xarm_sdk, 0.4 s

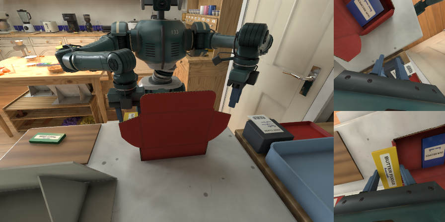R 524 -153 116, 0 0 -100, 1 100 0, 55. L 535 208 181, -2 1 -100, -72 69 2, 30. Base. Camera 981 -83 448, -83 10 -54, 12 99 1
right.set_servo_cartesian([524.0, -152.6, 116.4, 179.8, 0.1, 179.6])
right.set_gripper_position(421)
left.set_servo_cartesian([534.9, 208.4, 181.0, 179.1, -0.3, -133.9])
left.set_gripper_position(236)
base.move(0.0, 0.0, 0.0)

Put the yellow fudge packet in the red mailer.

right.set_servo_cartesian([539.1, -72.7, 87.9, 179.7, 0.1, 180.8])
right.set_gripper_position(376)
left.set_servo_cartesian([535.0, 208.4, 180.6, 179.0, -0.4, -134.0])
